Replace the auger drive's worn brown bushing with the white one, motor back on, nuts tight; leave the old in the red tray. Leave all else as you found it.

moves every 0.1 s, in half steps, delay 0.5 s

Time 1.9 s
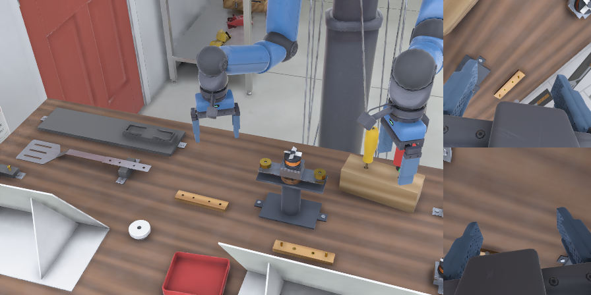C539 R483729538499600499599501514094e529695599 L578694464499600499517499402094e612659534

hold
R500498500499490502500 L490500502497510501500
R498496499495476504500 L475504505495524504500
R497494496494466506500 L467504514493532505500
R497494496494464506500 L471500525490536506500
R497494496494464506500 L475496530490536506500
R496494498494464506500 L480496534491536504500
R497492496496466507500 L481496535491536504500
R499494497495466509500 L481496535491536504500
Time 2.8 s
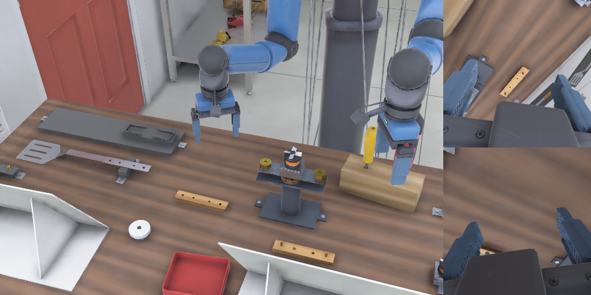C539 R483728538498600497597503526094e530695600 L575695465497600497506497400094e611660535

R499494497495464509500 L483496536491536504500
R497494496497464510500 L484496539489536503500
R497494496497466510500 L484496539489536503500
R496494498497466510500 L486496540489536503500
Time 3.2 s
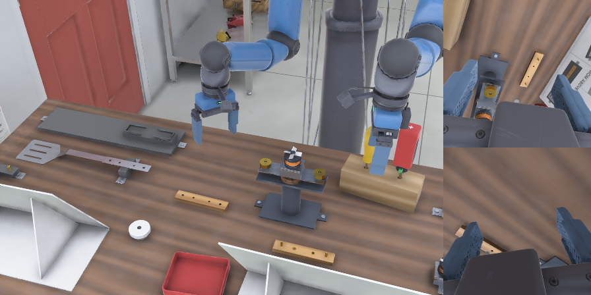C539 R482727537494600492585509551094e531695601 L570694472491599491478489403094e610666541

R496494498497466510500 L485496542488536501500
R497492496497466510500 L487498543488536501500
R497492496499464511500 L487498541488536501500
R497494496499464511500 L487500543488534501500
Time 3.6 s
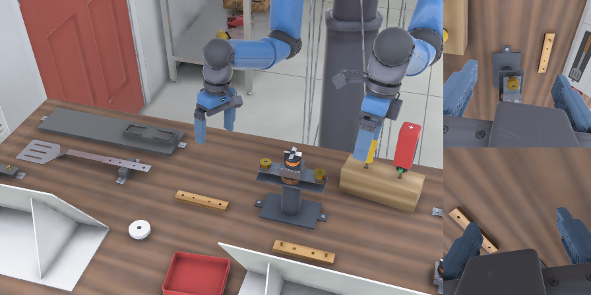C539 R482726536490599487568516572094e533695603 L566693480485598486453480414094e611672548

R497494496498466512500 L487500545487534500500
R497494496500466513500 L489500546487536500500
R499494497500466513500 L489500546488536498500
R499492497500466513500 L488502548488534498500
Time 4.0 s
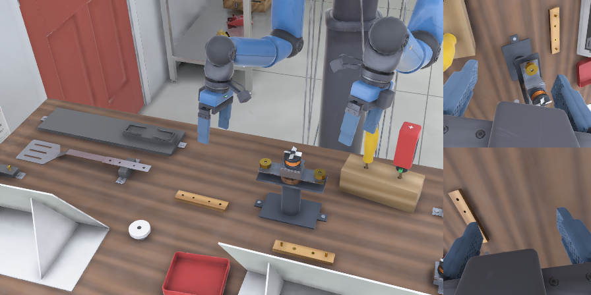C539 R481724536487597482545522586094e534695605 L563692489479596482432473432094e613678555

R497492496500468513500 L487504550488534498500
R497494496500468513500 L489504551488536496500
R496494498501466514500 L491504552488536496500
R496494498501466514500 L490506553488536496500
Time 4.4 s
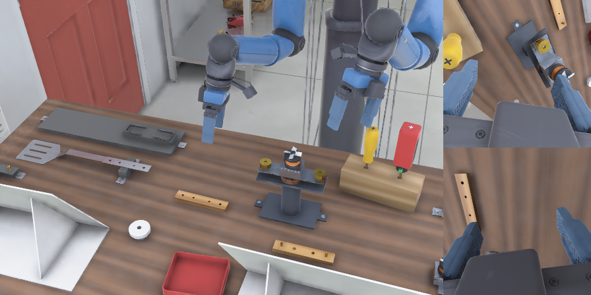C539 R480723535483596478518525595094e535695607 L560692499474594478416467456094e615683563

R497494496501476512500 L492508554487534495500
L491510556487534495500
L491510556487536495500
R500500500500500500500 L492512557488536493500
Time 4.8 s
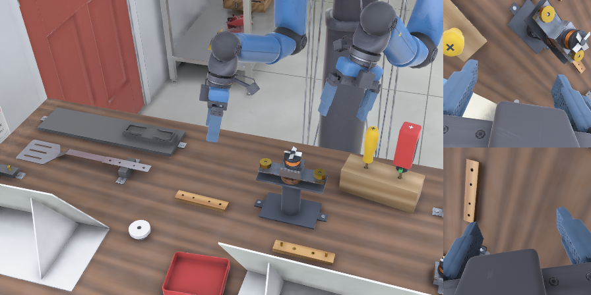C539 R480722534479594473491526596094e537695609 L558693510470593477407466483094e617687570

L496512559488534493500
L496512559488534493500
L500512552488530493500
L504512543489526494500
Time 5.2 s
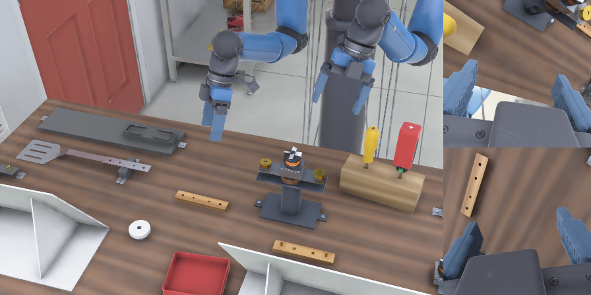C539 R479721533477593470475524594094e538695610 L556695522467591476406469512094e621690579

L504510527495516497500
L502504510498506499500
R500500500
hold
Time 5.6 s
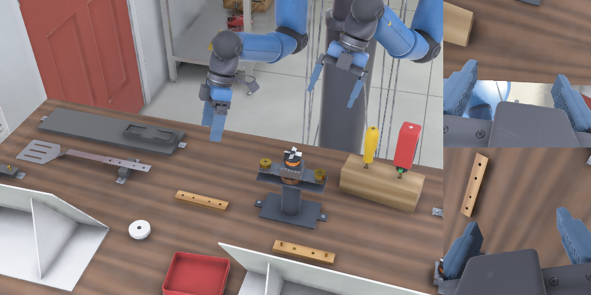C539 R479721533477593470475524594094e538695610 L555698535465590476411476539094e626693586

hold
B500497502
B499489509
B498479517
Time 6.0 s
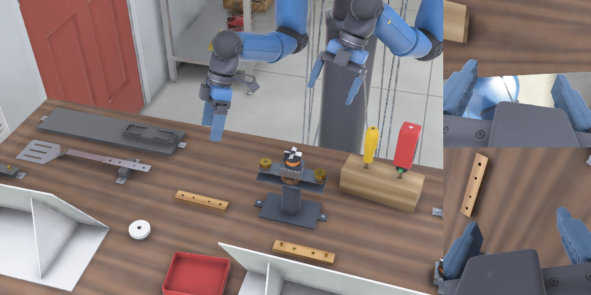C539 R479721533477593470475524594094e538695610 L556699540464590475415480549094e629694590

B497470524
B496462530
B496457534
B497456536
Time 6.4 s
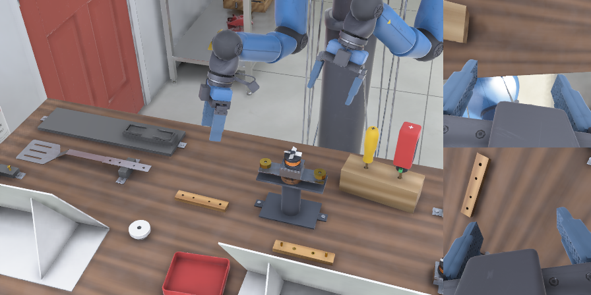C539 R479721533477593470475524594094e538695610 L556699539465590475415480548094e629694591

B497457535
B497461532
B497468527
B498476520
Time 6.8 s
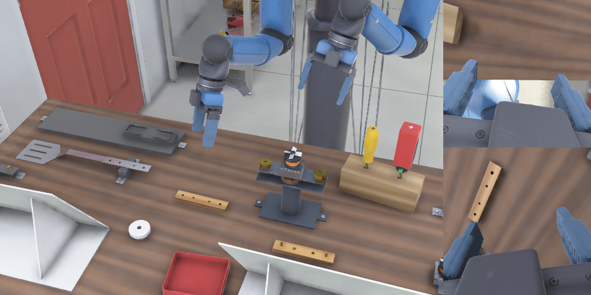C539 R473721527480593468468524591094e526695608 L548699539467590472411480541094e619694595

B499486511
hold
hold
hold
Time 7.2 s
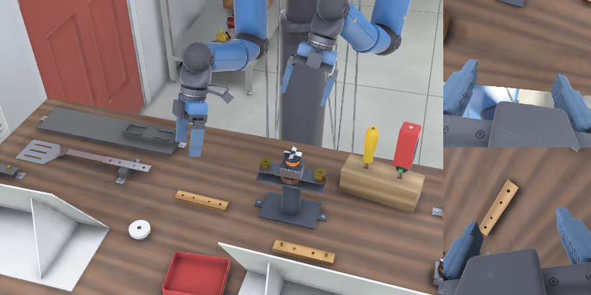C539 R464721517483593467458524588094e510695604 L538699537470590469407480532094e603694601

hold
L497500501
hold
hold
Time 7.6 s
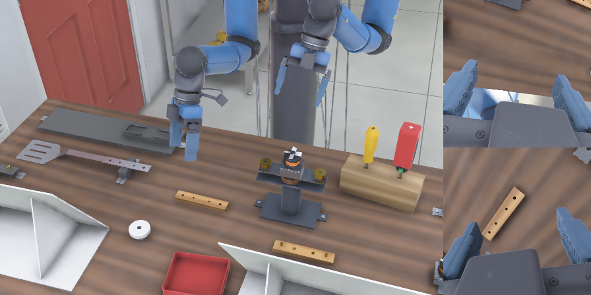C539 R462721514484593466456524587094e504695602 L535699537471590468406480529094e597694602

hold
hold
L508504481502502496460
L512508461504506493460
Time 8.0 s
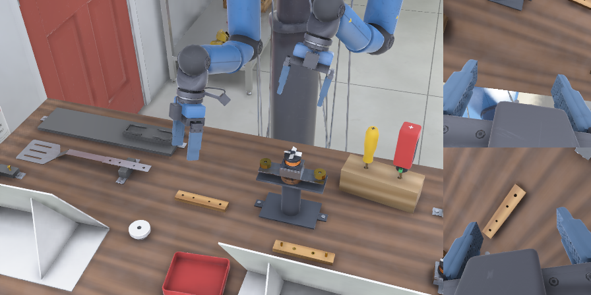C539 R463721514484593466456524586094e504695602 L536699537471590468407480529094e597694602

L515512438506510489460
L519516422507514486460
L523516413509514482467
L526516412509514482500
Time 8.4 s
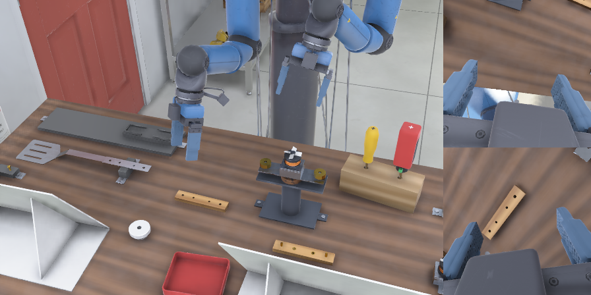C539 R463721514484593466456524587094e504695602 L536699536471590469407480530094e597694602

L526516412511516483500
L523518413514516482500
L517518412514514482500
L514518414514514482500
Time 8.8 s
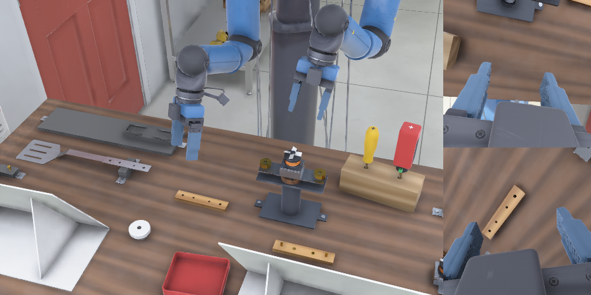C539 R463721514484593466456524587094e504695602 L540703522477594475408487537056e593692593

L506516424513514484500
L500514436512512486500
L492510455509508491500
L489504474506504494500
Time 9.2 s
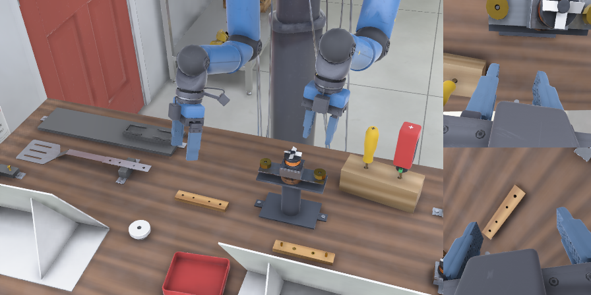C539 R463721514484593466456524586094e504695602 L545707502488598487412495547044e587684576

L492502489502502496500
hold
hold
hold
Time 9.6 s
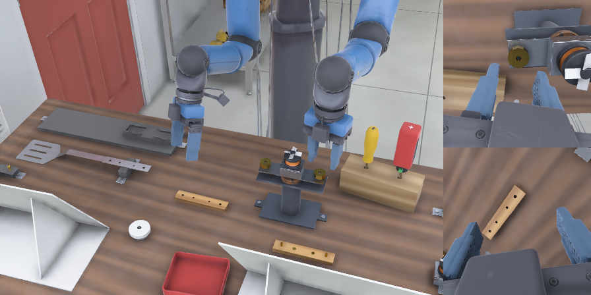C539 R463721514484593466456524587094e504695602 L546710486498600499416499555044e581672559

L498514499
L496526498
L497530501500502500500
L497524501
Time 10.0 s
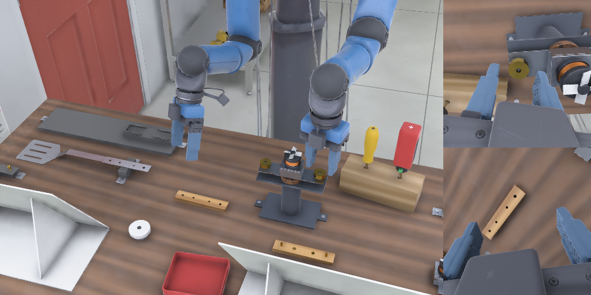C539 R463721514484593466456524587094e504695602 L544711484500600500417500556044e579667554

L499514502
hold
hold
hold
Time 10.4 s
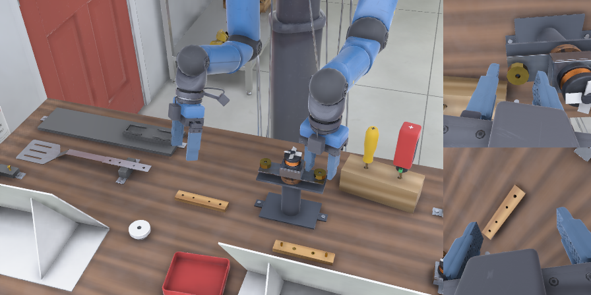C539 R463721514484593466456524587094e504695602 L544715484500600500417500556044e579667555

L500500500500500500475
hold
hold
L500498500
hold
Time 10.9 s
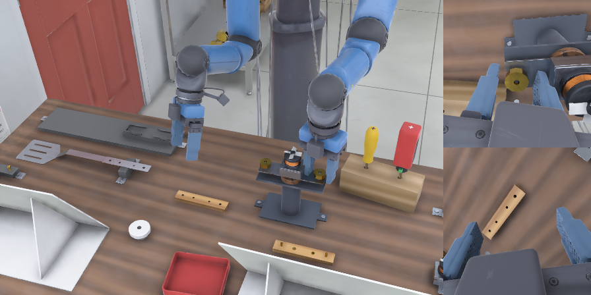C539 R463721514484593466456524587094e504695602 L544717484500600500418500557044e579668555

hold
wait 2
L500500500500478500500
L500500500500436500500
L500500500500408500500
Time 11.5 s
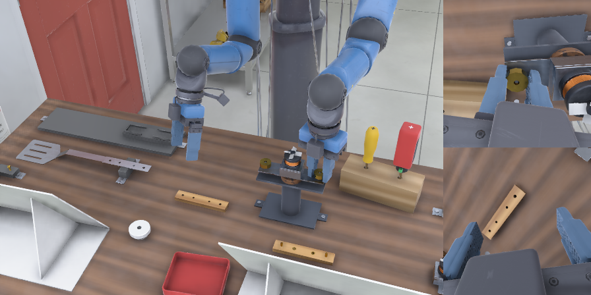C539 R463721514484593466456524587094e504695602 L544717484500600500418500557027e579668555

L500500500500402500500
L500500500500402500500
L500500500500400500500
L500500500500400500500
L500500500500400500500
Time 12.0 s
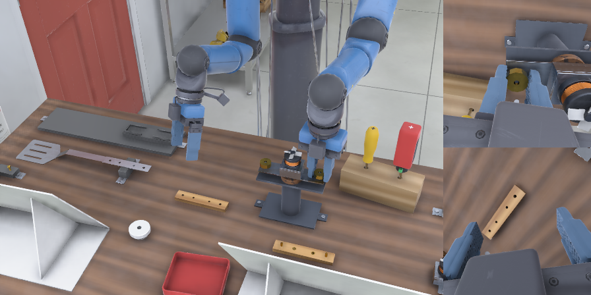C539 R463721514484593466456524587094e504695602 L544717484500600500407500537026e579667555

L500500500500400500500
L500500500500402500500
L500500500500402500500
L500500500500400500500
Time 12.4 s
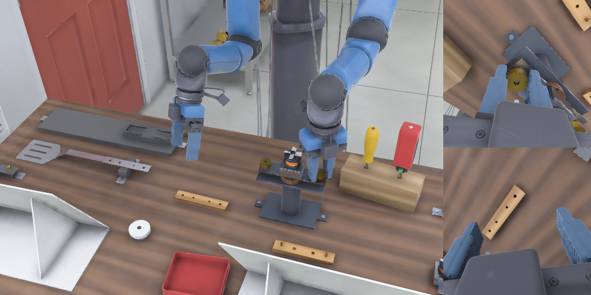C539 R463721514484593466456524587094e504695602 L544717484500600500407500464026e579668555

L500500500500400500500
L500500500500400500500
L500500500500400500500
L500500500500400500500
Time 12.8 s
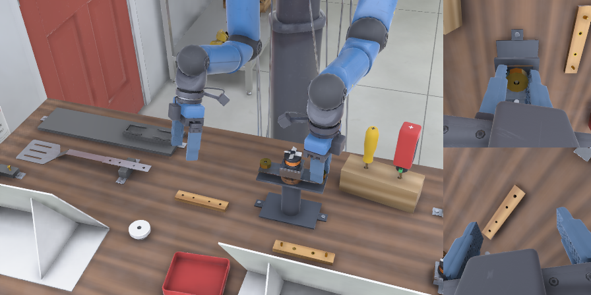C539 R463721514484593466456524587094e504695602 L544717484500600500457500410026e579668555

L500500500500424500500
L500500500500464500500
hold
hold
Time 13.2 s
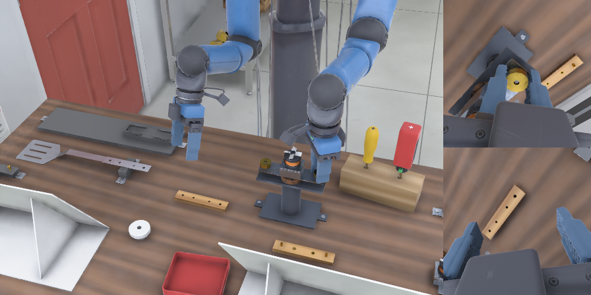C539 R463721514484593466456524587094e504695602 L544717484500600500530500405026e579668555

L500500500500500500510
L500500500500500500509
hold
hold
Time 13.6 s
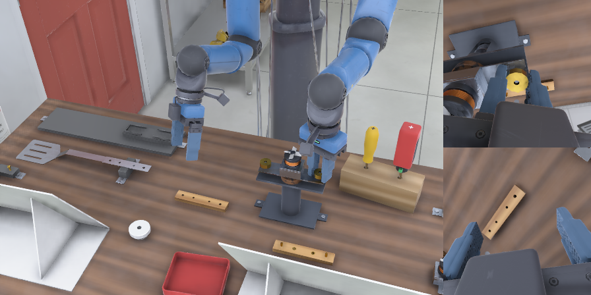C539 R463721514484593466456524587094e504695602 L544717484500600500575500434026e579668555

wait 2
L500498500500508500500
L500498500500546500500
L500500500500586500500
L500500500500604500500
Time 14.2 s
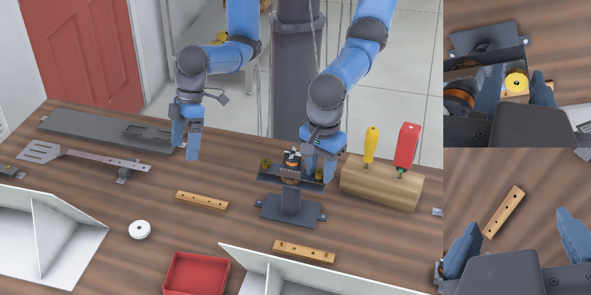C539 R463721514484593466456524587094e504695602 L544717484500600500575500434035e579668555

L500498500500608500500
L500498500500608500500
L500500500500608500500
L502500501500608500500
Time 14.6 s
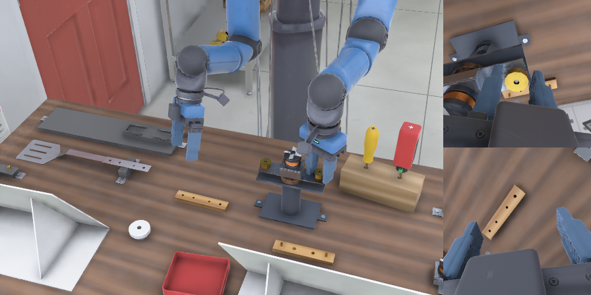C539 R463721514484593466456524587094e504695602 L544717484500600500564500423035e579667555

L502500501500608500500
L500500500500608500500
L500500500500608500500
L499498502500608500500
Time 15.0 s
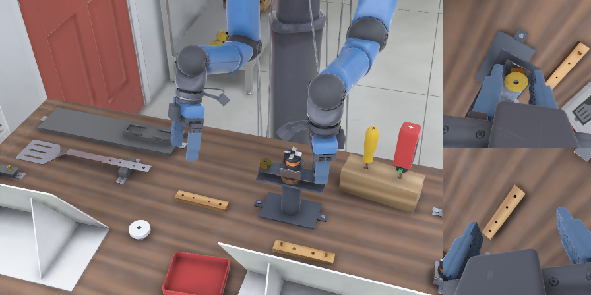C539 R463721514484593466456524587094e504695602 L544717484500600500490500401035e579667555

L499498502500608500500
L500500500500608500500
L500500500500608500500
L500500500500608500500
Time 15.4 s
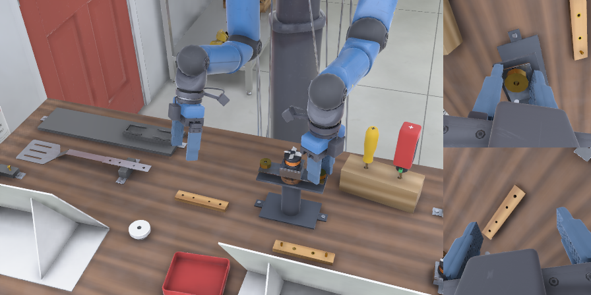C539 R463721514484593466456524587094e504695602 L544717484500600500420500440035e579668555

L500500500500608500500
L500498500498610499500
L500498500498610499500
L501500503500608500500
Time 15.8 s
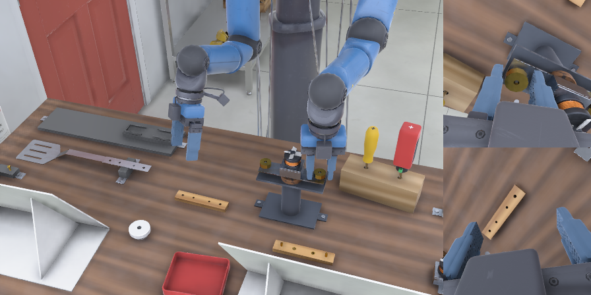C539 R463721514484593466456524587094e504695602 L544717484500600500402500518035e579668555

L502500501500608500500
L500500500500608500500
L500500500500608500500
L500498500498608499500
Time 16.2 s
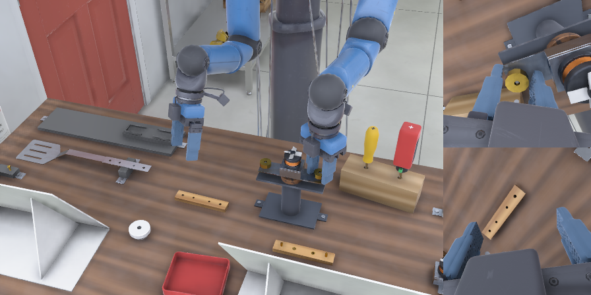C539 R463721514484593466456524587094e504695602 L544717484500600500446500584035e579668555

L500498500498608499500
L499500502500608500500
L500500500500608500500
L500500500500608500500
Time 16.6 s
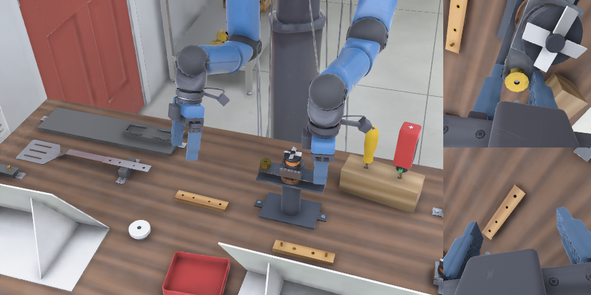C539 R463721514484593466456524587094e504695602 L544717484500600500525500597035e579668555

L500500500500600500500
L500498500500564500500
hold
hold
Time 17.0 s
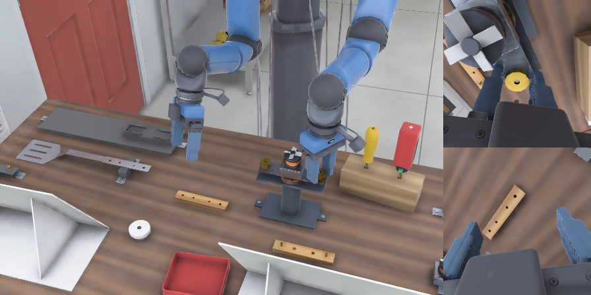C539 R463721514484593466456524587094e504695602 L544717484500600500588500548035e579668555

L502500501500500500484
hold
hold
hold
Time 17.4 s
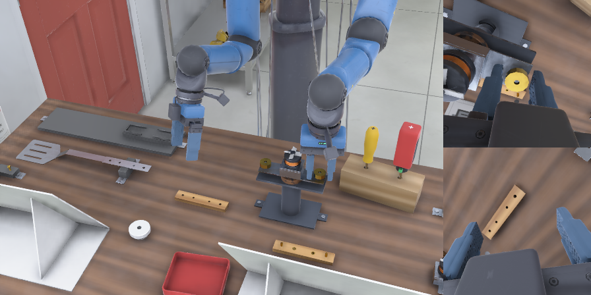C539 R463721514484593466456524587094e504695602 L544717484500600500598500482035e579667555

hold
L500500500
L500500500500492500500
L500500500500454500492
L500500500500414500500
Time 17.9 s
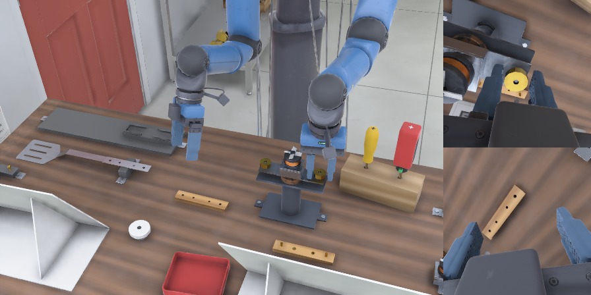C539 R463721514484593466456524587094e504695602 L544717484500600500598500480028e579667555

L500500500500396500500
L500500500500392500500
L500500500500392500500
L500500500500392500500
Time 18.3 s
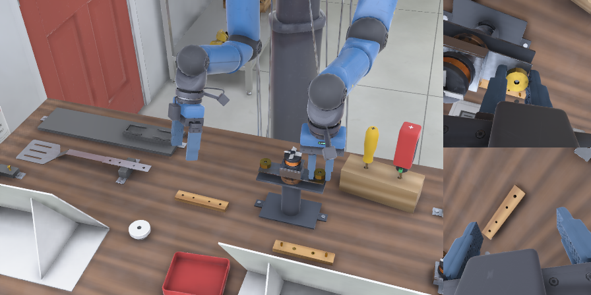C539 R463721514484593466456524587094e504695602 L544717484500600500598500482026e579667555

L500500500500390500500
L500500500500390500500
L500500500500392500500
L500500500500392500500
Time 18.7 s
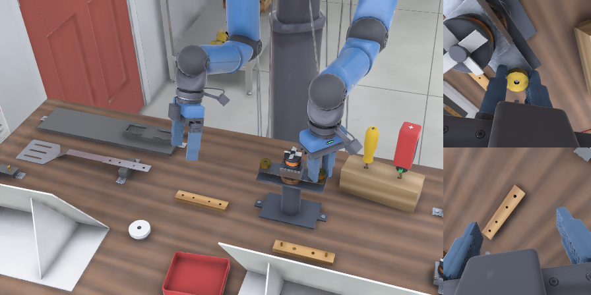C539 R463721514484593466456524587094e504695602 L544717484500600500585500552026e579668555

L500500500500392500500
L500500500500392500500
L500500500500392500500
L500500500500392500500
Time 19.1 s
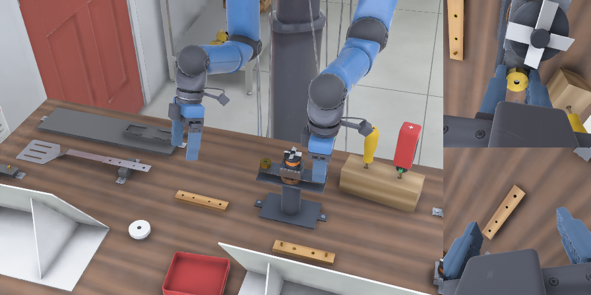C539 R463721514484593466456524587094e504695602 L544717484500600500519500598026e579668555

L500500500500392500500
L500500500500390500500
L501500498500390500500
L501500498500392500500
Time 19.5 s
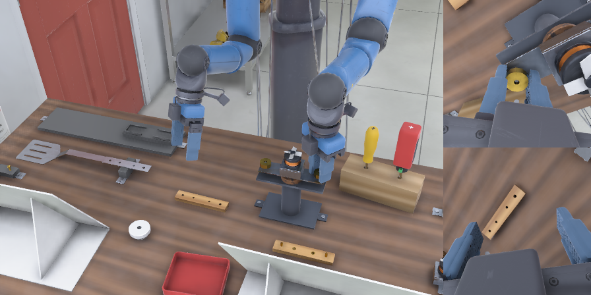C539 R463721514484593466456524587094e504695602 L544717484500600500442500581026e579668555

L501500498499392502500
L501500498499392502500
L501500498500392500500
L501500498500392500500
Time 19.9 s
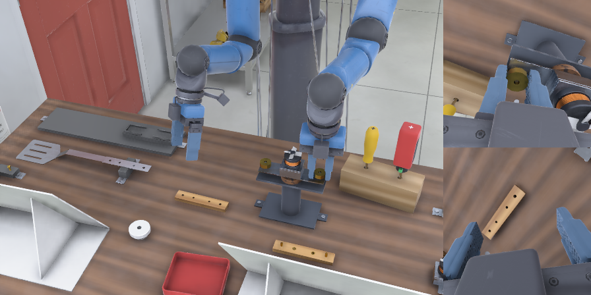C539 R463721514484593466456524587094e504695602 L544717484500600500401500512026e579668555

L501500498500390500500
L501500498500390500500
L501500498500392500500
L500500500500392500500
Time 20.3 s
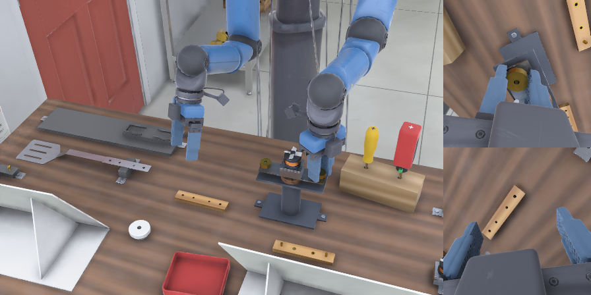C539 R463721514484593466456524587094e504695602 L544717484500600500423500436026e579667555

L500500500500392500500
L502500501500400500500
L502500501500436500500
hold
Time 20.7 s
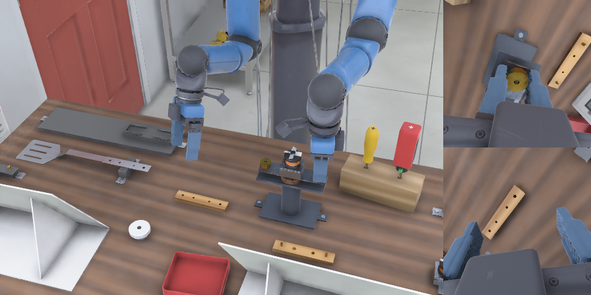C539 R463721514484593466456524587094e504695602 L544717484500600500495500400026e579667555

hold
hold
L500500500500500500510
L500500500500500500509
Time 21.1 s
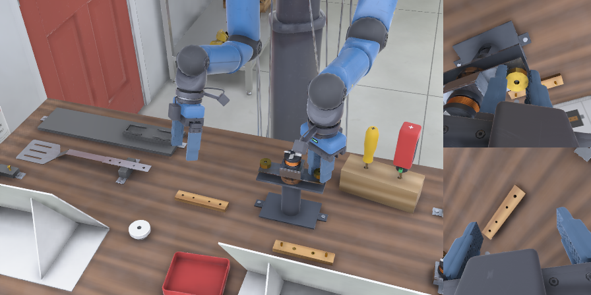C539 R463721514484593466456524587094e504695602 L544717484500600500568500427026e579667555

hold
hold
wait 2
L500498500500524500500
L500498500500568500500
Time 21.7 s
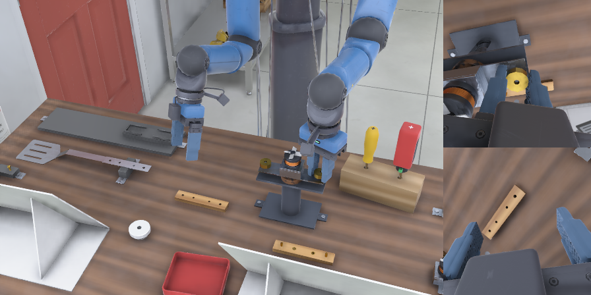C539 R463721514484593466456524587094e504695602 L544717484500600500575500434026e579667555

L500500500500598500500
L502500501500608500500
L500498500500608500500
L500498500500608500500
